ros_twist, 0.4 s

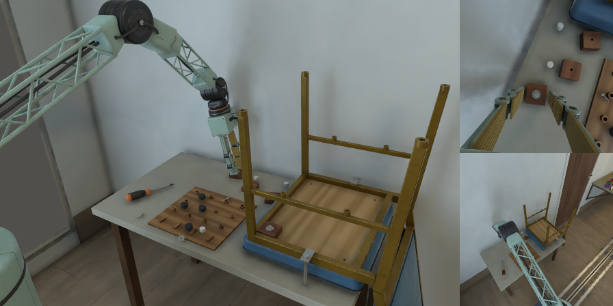R 599 -813 52, -12 -18 -98, -84 54 0, 67. Base. Camera -765 -489 803, 88 -19 -44, -24 -97 -6

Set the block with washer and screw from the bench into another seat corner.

twist: {linear: {x: -0.001, y: 0.000, z: -0.039}, angular: {x: 0.00, y: 0.00, z: 0.00}}
gripper: {position: 0.067}
cmd_vel: {linear: {x: 0.000, y: 0.000}, angular: {z: 0.000}}
